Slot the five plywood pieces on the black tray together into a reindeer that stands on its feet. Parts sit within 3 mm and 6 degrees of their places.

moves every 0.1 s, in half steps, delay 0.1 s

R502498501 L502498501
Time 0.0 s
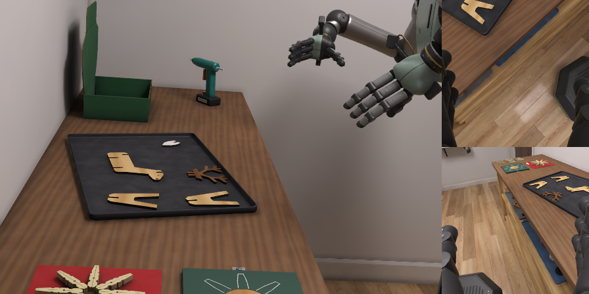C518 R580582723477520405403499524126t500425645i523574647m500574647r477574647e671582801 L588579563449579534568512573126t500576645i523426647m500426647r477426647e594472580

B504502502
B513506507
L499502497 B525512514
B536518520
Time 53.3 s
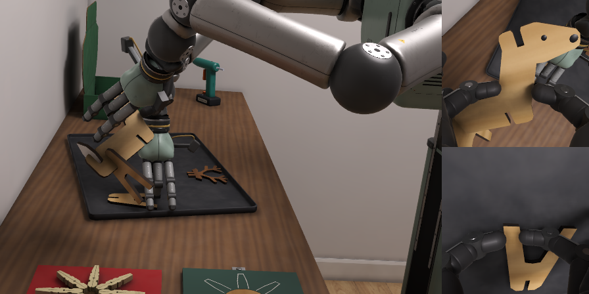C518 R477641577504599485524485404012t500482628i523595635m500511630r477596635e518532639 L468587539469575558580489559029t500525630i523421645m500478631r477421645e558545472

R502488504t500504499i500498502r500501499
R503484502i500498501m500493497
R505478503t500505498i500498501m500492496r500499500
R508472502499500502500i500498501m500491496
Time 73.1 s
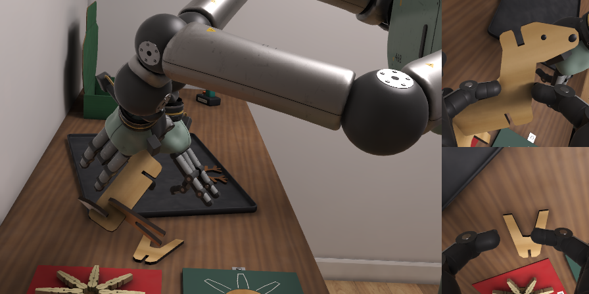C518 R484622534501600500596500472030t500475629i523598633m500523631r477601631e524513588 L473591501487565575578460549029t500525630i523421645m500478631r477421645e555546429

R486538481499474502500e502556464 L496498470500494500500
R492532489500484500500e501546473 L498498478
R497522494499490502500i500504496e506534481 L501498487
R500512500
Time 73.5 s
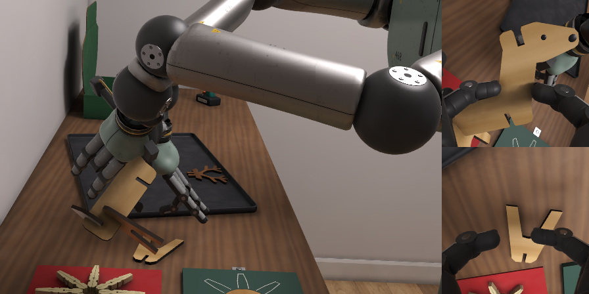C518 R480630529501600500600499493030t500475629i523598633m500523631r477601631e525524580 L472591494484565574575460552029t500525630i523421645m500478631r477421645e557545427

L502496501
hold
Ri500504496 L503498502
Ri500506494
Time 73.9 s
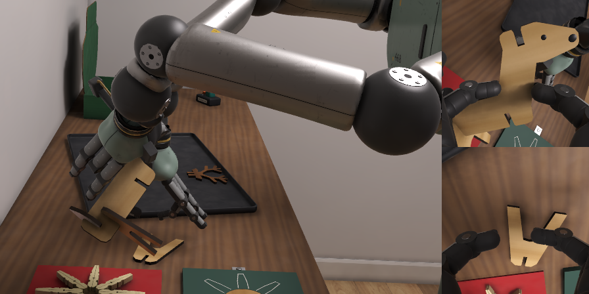C518 R479632528500600500600500495030t500475629i523598633m500523631r477601631e524526580 L471591493484565574575460552029t500525630i523421645m500478631r477421645e557545427

hold
hold
R503498504i500504496
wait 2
R503498504
hold
R503504504i500504496 Lt500489495m500518490
R503516504e501528494
R503526504e500536491
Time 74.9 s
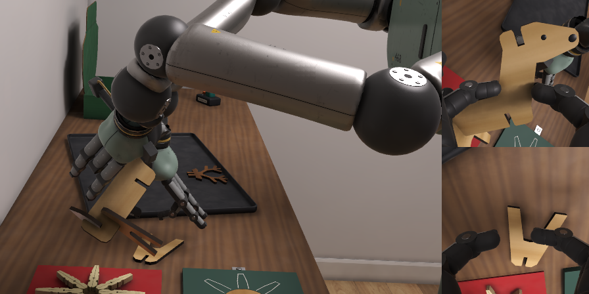C518 R479632529500600500600500495030t500475629i523598633m500523631r477601631e524526580 L471591493484565574575460552029t500525630i523421645m500478631r477421645e557545427

R503528504e503532490
R503524502500500500500i500504496e506530490
R503520502
R503516504
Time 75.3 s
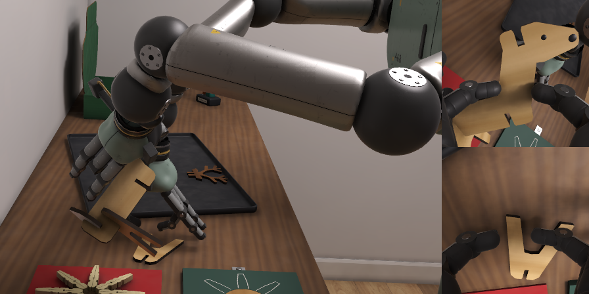C518 R479638529500600500600500495030t500475629i523598633m500523631r477601631e524532580 L471591493484565574575460552029t500525630i523421645m500478631r477421645e557545427

R504516505
R503512502i500504496
R502508501e507520492
R503504502
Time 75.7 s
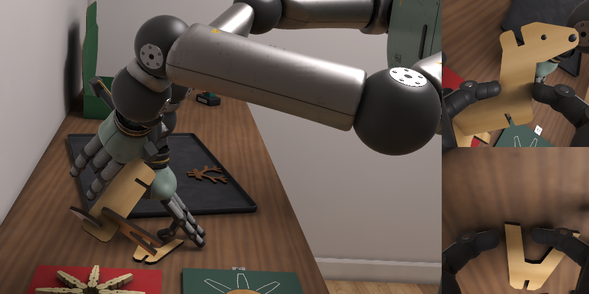C518 R479642529500600500600500495030t500475629i523598633m500523631r477601631e525535579 L471591493484565574575460552029t500525630i523421645m500478631r477421645e557545427

Ri500504497
hold
Ri500504496
Ri500503497
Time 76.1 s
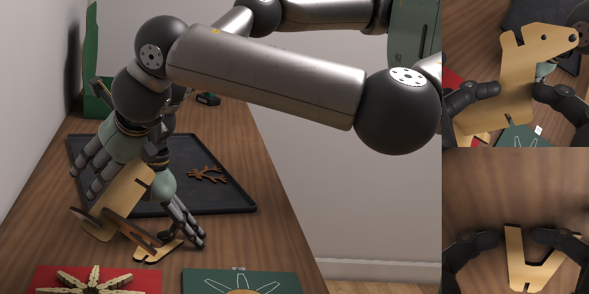C518 R479643529500600500600500495030t500475629i523600631m500523631r477601631e525536579 L471591493484565574575460552029t500525630i523421645m500478631r477421645e557545427

Rt500504500i500502498m500496500r500502498
R502500501t500505500m500495500
Rm500495500
Rt500504500m500495500
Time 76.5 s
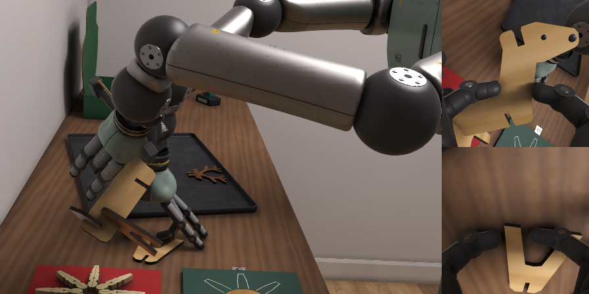C518 R479643529500600500600500495025t500478629i523603629m500521631r477600631e525537579 L471591493484565574575460552029t500525630i523421645m500478631r477421645e557545427

R503500504m500495500
Rt500503500m500495500
Rt500503500m500495500
Rt500504500m500495500
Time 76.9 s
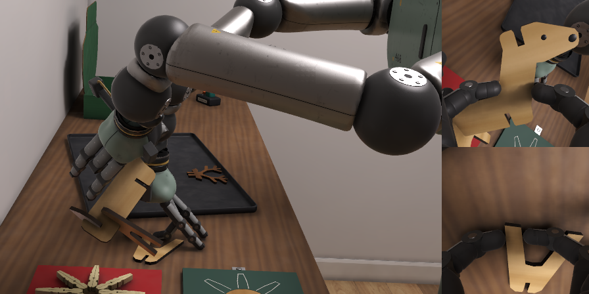C518 R479643529500600500600500495016t500481629i523603629m500515631r477600631e525537579 L471591493484565574575460552029t500525630i523421645m500478631r477421645e557545427

Rt500501500m500499500
Rt500501498i500498502m500497498r500501499
Ri500494505r500499501
Rt500502499m500496498r500498502
Ri500494505r500497503
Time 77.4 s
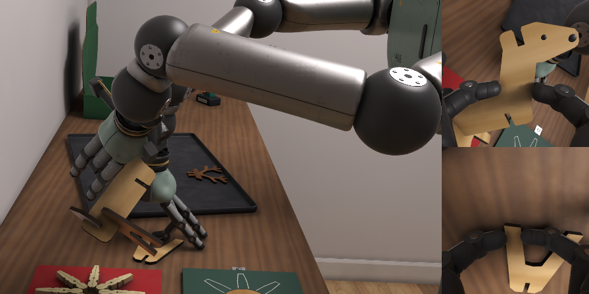C518 R479643529500600500600500495013t500482629i523601630m500513630r477600631e525537579 L471591493484565574575460552029t500525630i523421645m500478631r477421645e557545427

Ri500494505
R503498504t500503499i500494505m500495498 L501498507
R501492503i500496503 L498496512
R501488503t500504498i500498502 L493496521
R501486503m500495498 L485494531
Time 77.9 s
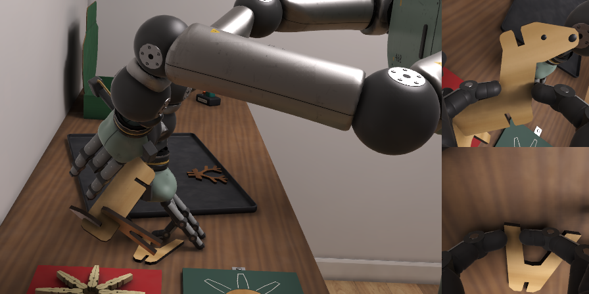C518 R480642529501600500600499495011t500483629i523596635m500511630r477598633e525536579 L471591494484565574575460552029t500525630i523421645m500478631r477421645e556545427

R503482504t500505498i500499501m500494497r500499501 L477494537500502500500
R506476506499502502500i500499500m500493497r500498501 L468492544
R508468507496508503500t500506498m500492496 L461492549500502500500
R510460510494514506500t500506497m500490495r500498501 L454490554500504500500
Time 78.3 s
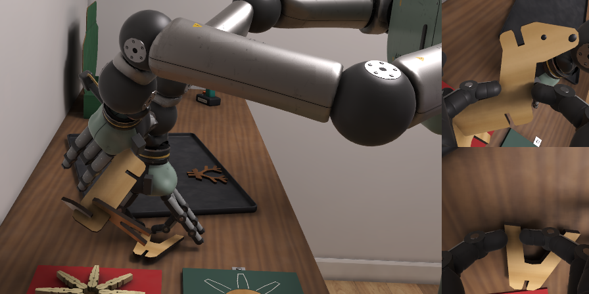C518 R480639529500600500600500494011t500483629i523595636m500512631r477597634e524534581 L466590501485565574576459551029t500525630i523421645m500478631r477421645e550544434

R517460514491522509500t500507496i500502499m500489494r500495504 L453490556500506500500
R524460518485534510500i500503498r500493504 L454490562501506498500
R529464523479544513500t500508496i500502498m500488493r500494504 L459492566501506498500
R532468525473550515500 L466492570501506498500e451456617
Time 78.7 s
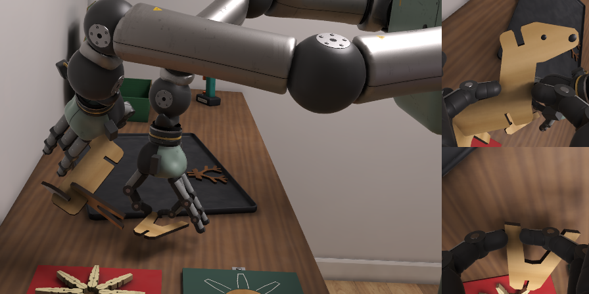C518 R482631531493600493597505476011t500483629i523593637m500512631r477592638e521528595 L455589513489565576577458547029t500525630i523421645m500478631r477421645e538539451

R534472526472552514500t500509495i500499501m500486492r500495503 L476492571500506500500e462462618
R535478524469552510500i500495503r500495503 L488492571500508500500e474472604
R533480523467552509500t500510494i500494504m500485491r500495503 L505496574501508498500e485488581
R530482524466550508500i500496503m500484490r500496502 L520498571501508498500
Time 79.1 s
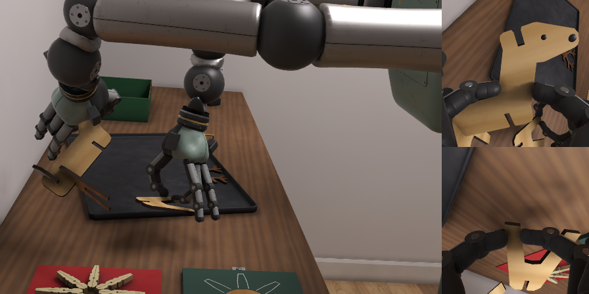C518 R489624536477595478580505440011t500483629i523592638m500512631r477586641e521529618 L448588528494564577580457542029t500525630i523421645m500478631r477421645e529531474

R531482522462548506500t500511494i500495503m500483490r500496502 L535502568503508499500
R530484524461546504500 L545502564503506499500
R528484525460546503500i500499500r500496502e530532581 L550500558503506499500
R526486524459542500500i500499501m500483489 L551500552
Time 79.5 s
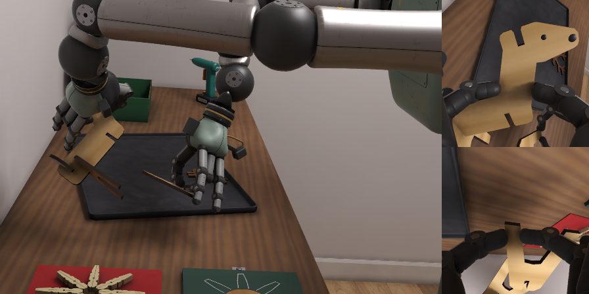C518 R495620541462586465553489416010t500483630i523585642m500512631r477581644e525536637 L453588543499563578581455537029t500525630i523421645m500478631r477421645e529534476

R521486523462536499500t500511493i500497501 L548500545500504500500
R515486522464530498500i500497501 L541500541
R510486519469526499500i500500499r500499500 L531500538503504499500
R504488518473520499500i500498501 L524500531
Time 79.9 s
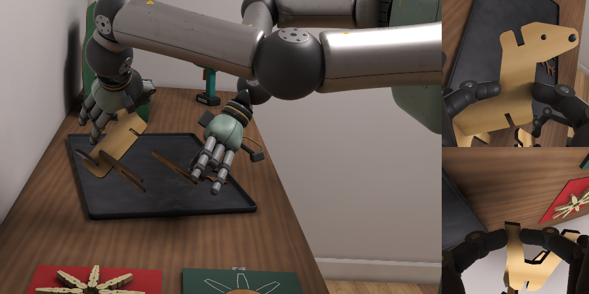C518 R499617546451574454527463411010t500483630i523582643m500511631r477579645e534543653 L463588554502563578582455535029t500525630i523421645m500478631r477421645e531543470

R499488513479514500500i500495502 L518498526
R497490510487510499500 L514498519
R499492506491506500500 L509498512
hold
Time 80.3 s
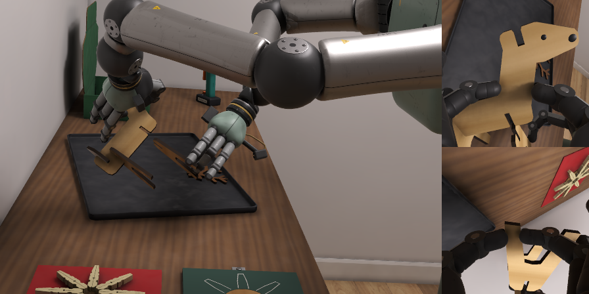C518 R498615550446567450515449415010t500483630i523579645m500511631r477578645e540547661 L466589560503562579583454533029t500525630i523421645m500478631r477421645e531546471

hold
hold
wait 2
R502498497 L504498497
R501498494
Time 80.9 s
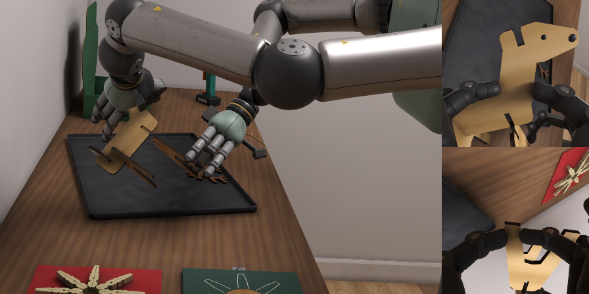C518 R498614550445566449514448416010t500483630i523578645m500511631r477578645e541547662 L466589561503562579583454533029t500525630i523421645m500478631r477421645e531546471

L504498497
hold
L504496497
hold
R502496501
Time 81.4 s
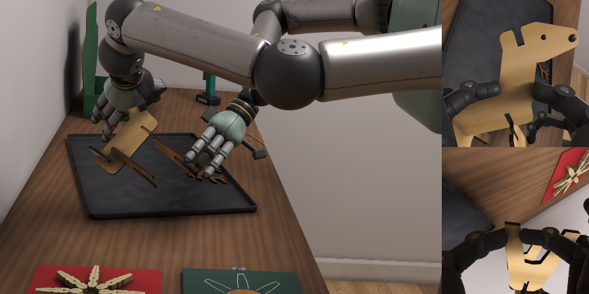C518 R498614549445566449514448416010t500483630i523578645m500511631r477578645e541548662 L466589561503562579583454533029t500525630i523421645m500478631r477421645e531546471

R501492503
R499488506499502497500
R497488505
R498490503
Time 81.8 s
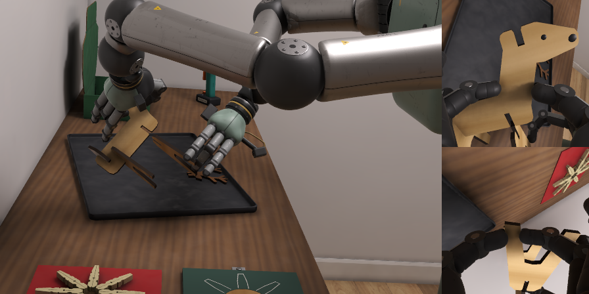C518 R498613550445567449514447416010t500483630i523578645m500511631r477578645e541547662 L466589560503562579583454533029t500525630i523421645m500478631r477421645e531546471

hold
hold
hold
R501496498
R499494497
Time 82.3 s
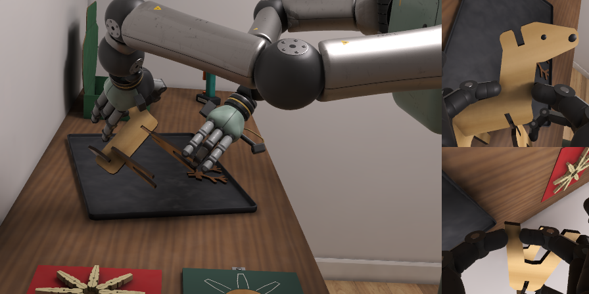C518 R497612551446567449513447416010t500483630i523578645m500511631r477578645e541546663 L466589560503562579583454533029t500525630i523421645m500478631r477421645e531546471

R496494500e495488497
R494494503e497488501
R490490506
R486490508
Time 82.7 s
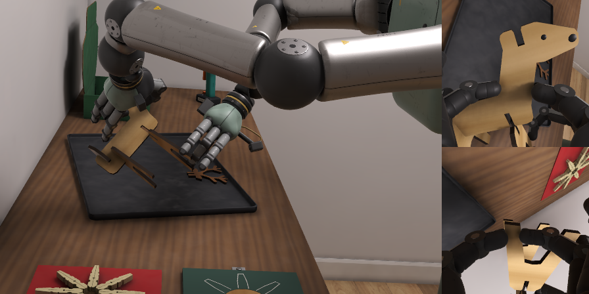C518 R495611551446567449513447416010t500483630i523578645m500511631r477578645e540544662 L466589560503562579583454533029t500525630i523421645m500478631r477421645e531546471

R484488507
R484488507
R484490507
R487492507
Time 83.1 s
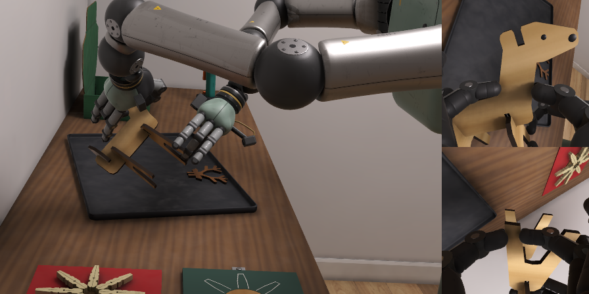C518 R492609553446567449513447416010t500483630i523578645m500511631r477578645e541543664 L466589561503562579583454533029t500525630i523421645m500478631r477421645e531546471

R488492505
R490492506
R491492504
R492494502
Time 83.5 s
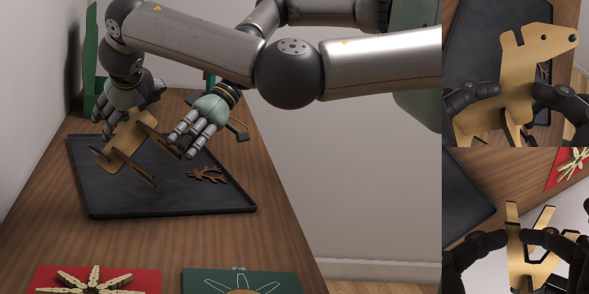C518 R489608554446567449513447416010t500483630i523578645m500511631r477578645e542542664 L466589561503562579583454533029t500525630i523421645m500478631r477421645e531546471

R494494503500500500500
R495494504
hold
hold
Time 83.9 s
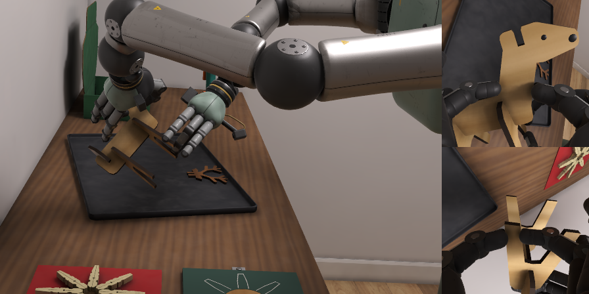C518 R487607555446567449513447416010t500483630i523578645m500511631r477578645e542541665 L466589561503562579583454533029t500525630i523421645m500478631r477421645e531546471

hold
R501498498499500497500t500506497m500491495
Rt500501500m500499500
Rt500499500m500501500
hold
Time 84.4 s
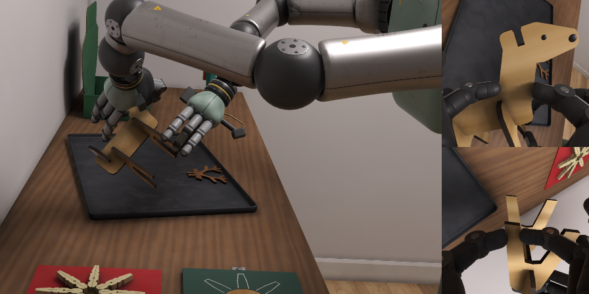C518 R487607555447567449513447416011t500483630i523578645m500512631r477578645e542541665 L466589561503562579583454533029t500525630i523421645m500478631r477421645e531546471

Rt500498500m500502500
R503498499500498500500t500498500m500502500
Rt500495500i500511494m500506500r500511494
R503496499t500493499i500517491m500509499r500517491
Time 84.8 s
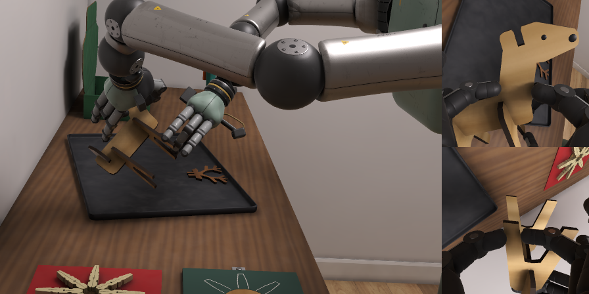C518 R487607555447567449513447416014t500482630i523578645m500513631r477578645e542541665 L466589560503562579583454533029t500525630i523421645m500478631r477421645e531546471

R509490505502502501500t500490501m500511500r500516490
R516482511t500491500i500513491m500510500r500514490
R524472523t500495500i500509493r500509493
R531468535503500499500i500507494r500507494
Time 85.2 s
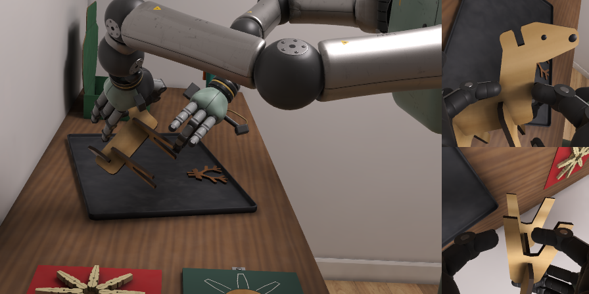C518 R489604557446568449513447416034t500473630i523596635m500525631r477597634e543540666 L466589560503562579583454533029t500525630i523421645m500478631r477421645e531546471

R533468555510498494500r500504497
R534474571517494489500i500502498
R524490584526492482500i500503497e528456525 Le500496504
R516508594531492478500e515460515
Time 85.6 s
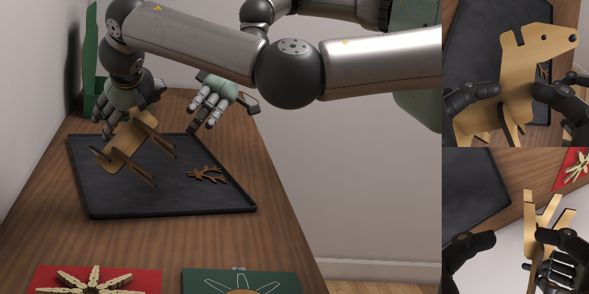C518 R496599570452574454513454412038t500471629i523600632m500527631r477603629e550534674 L467589561503562579583454533029t500525630i523421645m500478631r477421645e531546471

R507522593534492476500
R502532591535490474500
R498542586533488473500
R497548583533488473500
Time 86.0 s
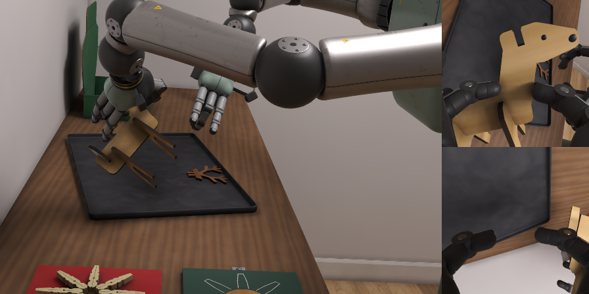C518 R497605591469591471513474404038t500471629i523600631m500527631r477603629e553528676 L466589561503562579583454533029t500525630i523421645m500478631r477421645e531545471

R497554576531490474500
R493556570528490474500e461498462
R495558559524490477500
R494556547521492482500 L504498497
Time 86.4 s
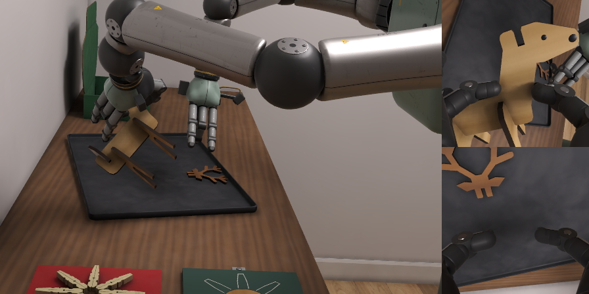C518 R496617607490599489518491402038t500471629i523600631m500527631r477603629e548527671 L466589561503562579583454533029t500525630i523421645m500478631r477421645e531546471

R498552533516494488500
R499546522509496491500
R500534512505498496500
R501524507504500497500
